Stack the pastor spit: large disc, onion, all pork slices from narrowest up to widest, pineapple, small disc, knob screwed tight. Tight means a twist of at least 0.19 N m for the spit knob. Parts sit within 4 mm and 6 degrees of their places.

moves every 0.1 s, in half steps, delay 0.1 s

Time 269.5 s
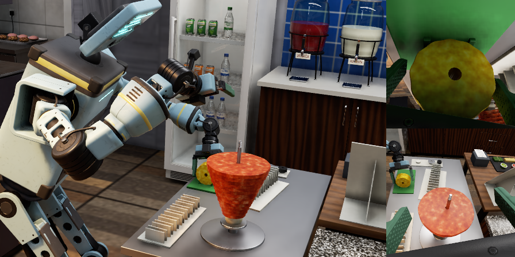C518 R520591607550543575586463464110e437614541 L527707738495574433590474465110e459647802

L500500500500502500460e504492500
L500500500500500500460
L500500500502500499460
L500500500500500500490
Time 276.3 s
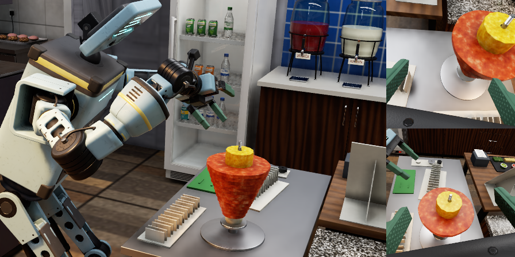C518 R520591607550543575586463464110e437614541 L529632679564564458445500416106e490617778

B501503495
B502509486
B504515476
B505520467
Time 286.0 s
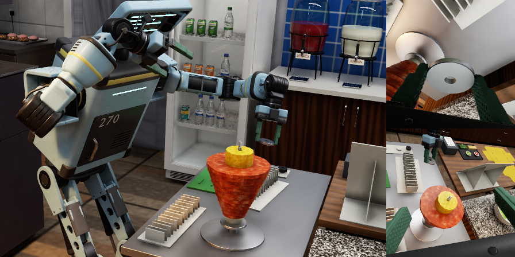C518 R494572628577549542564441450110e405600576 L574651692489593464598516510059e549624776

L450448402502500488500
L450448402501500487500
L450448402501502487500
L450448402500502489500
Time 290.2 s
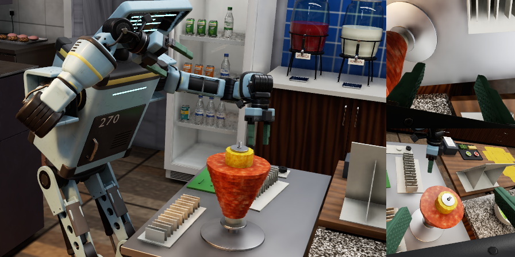C518 R493572628577549542564441450110e405600576 L569654689500597475574517565066e549624775

L551554604508462509500
L551556604510462509500
L552556606511462506500
L552556606511462506500
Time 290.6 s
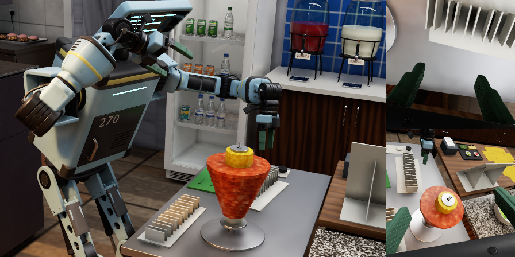C518 R493572628577548542564441450110e404600576 L580666713500598481551517585066e544625791

L550554607510464504500
L550554607510464504500
L550556607510466504500
L551556604512468502500
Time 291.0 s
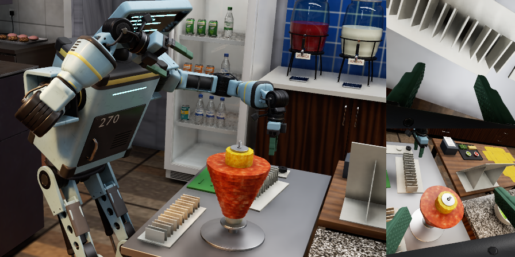C518 R493572628577549542564441450110e405600576 L591679737500599489524511596066e539624800

L551556604511470500500
L549556605509472501500
L548556608508478499500
L548554601508484499500
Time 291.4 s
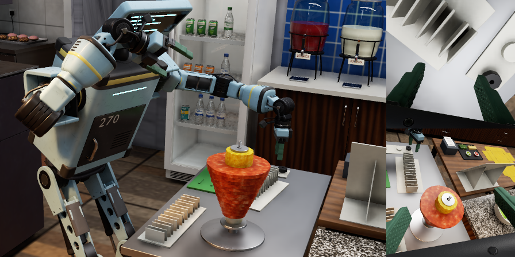C518 R493572628577549542564441450110e405600576 L602691760499600496501504600066e537626803

L541546585506490498500
L530536561502496499500
L517518534
L506506508
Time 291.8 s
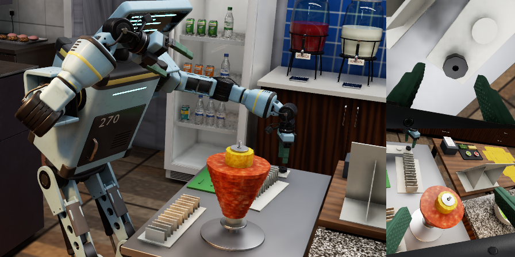C518 R493572628577549542564441450110e405600576 L611702779499600500492500600066e538629800

L500500500501500497500
hold
hold
L502528499
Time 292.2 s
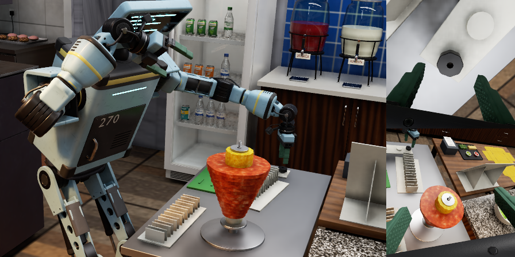C518 R493572628577549542564441450110e405600576 L611702780500600500492500600066e538630800

L502556499
L500564500
L500552500
L500532500
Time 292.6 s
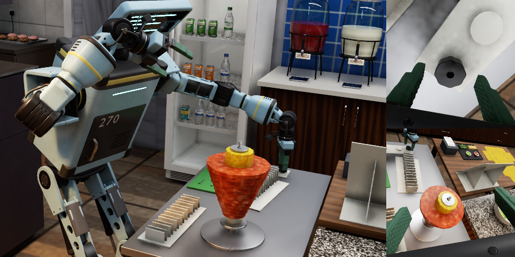C518 R494572628577549542564441450110e405600576 L611712780500600500492500600066e539634796

hold
hold
L500500500500500500460
L500500500500500500460
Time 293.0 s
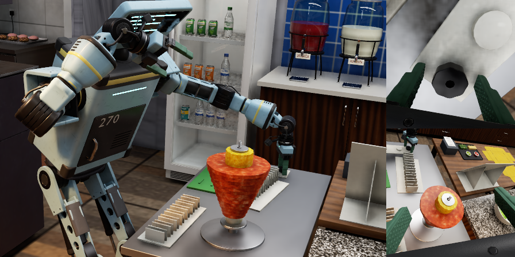C518 R493572628577549542564441450110e405600576 L611716780500600500492500600066e539636794

L500500500500500500460
L500500500500500500460
L500500500500500500490
L500500500500500500490
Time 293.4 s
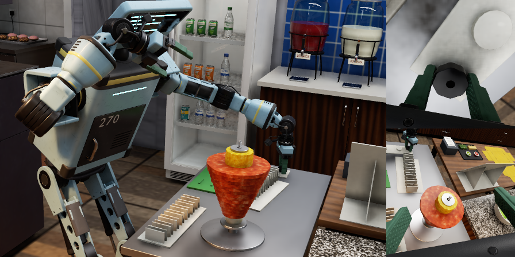C518 R493572628577549542564441450110e405600576 L611716780500600500492500600041e539636794

L500500500500500500490
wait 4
L500476500
L498450494501496502500
L486440473498486505500
L473440446496478510500
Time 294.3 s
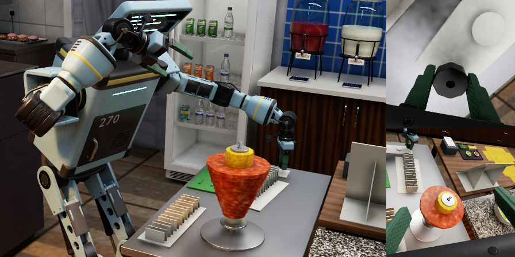C518 R493572628577549542564441450110e405600576 L611709779499600500490500599041e539633797

L463436422496474517500
L453432405495476519500e512476493
L449432396495478519500e513482486
L448434398495478519500
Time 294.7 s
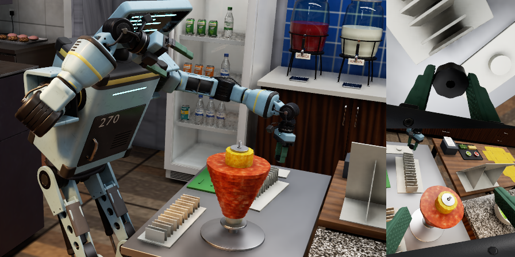C518 R494572628577549542564441450110e405600576 L602695761489599496472501596041e540628798

L449436396497480519500
L450436393499482518500
L448434394500482515500
L449436396499482513500
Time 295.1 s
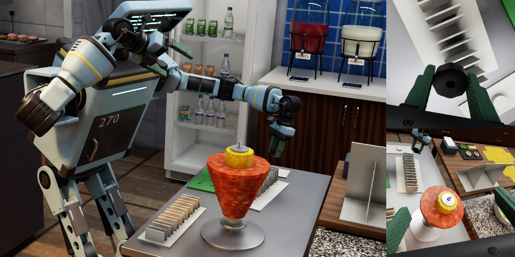C518 R493572628577549542564441450110e405600576 L591680739477597492458497591041e543627793

L451436395501482513500
L451436395502482510500
L452438397503482507500
L451438399504482505500e521472441
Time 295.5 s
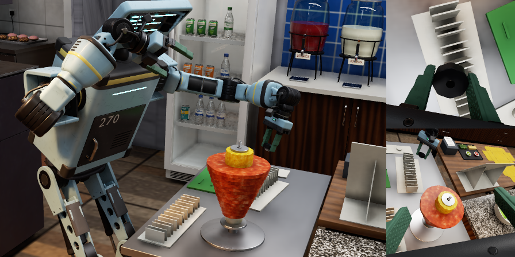C518 R494572628577549542564441450110e405600576 L580666716471595490446493584041e547626782

L452438399506480499500e519458442
L452438399507480497500e516454436
L454438398508478492500e513456427
L456438401510476487500e508448423
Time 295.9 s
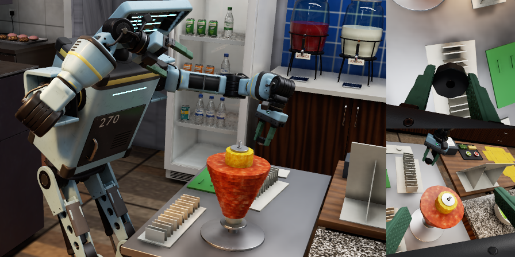C518 R493572628577549542564441450110e405600576 L570652693473596491435489575041e551619769

L456438401512474482500e502438419
L457440403513472479500e495430411
L458438401511470476500e484418407
L460440402510470476500e475426400
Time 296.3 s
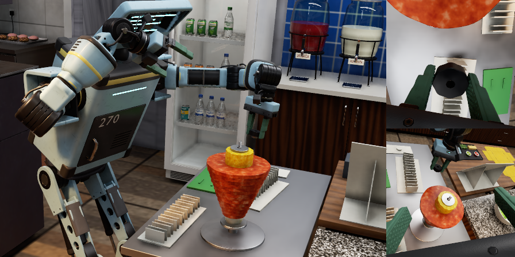C518 R493572628577549542564441450110e405600576 L560638672489599496420493559041e551606751

L466452419506474484500e471442412
L473464436503480492500e471450432
L486478467500490496500e482468468
L496492491
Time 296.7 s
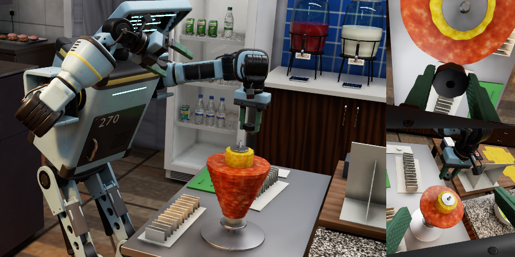C518 R493572627577549542564441450110e405600576 L553629655500600500410500544041e545592732

hold
hold
L489500474
L476500449
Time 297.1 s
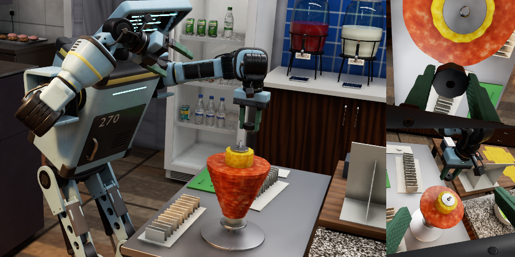C518 R494572628577549542564441450110e404600576 L553628655500600500410500544041e545590731

L469500433
L468500431500498500500
L475506446
L483512466
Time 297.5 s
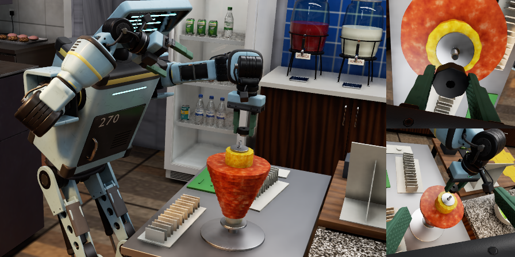C518 R493572627577549542564441450110e404600576 L546629641500600500410500543041e538590718

L493510483
hold
hold
hold
L500502500
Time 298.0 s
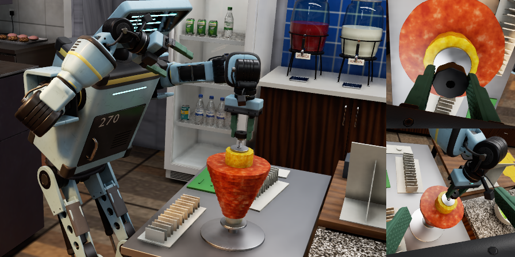C518 R493572628577549542564441450110e404600576 L545630637500600500410500543041e536590713

L500506500
L501510502
L501510502
L500512500
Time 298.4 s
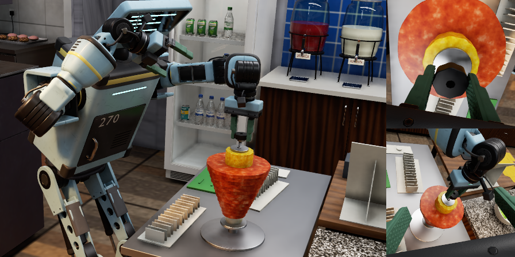C518 R493572628577549542564441450110e404600576 L545632638500600500410500543041e536591714

L500500500
hold
hold
hold
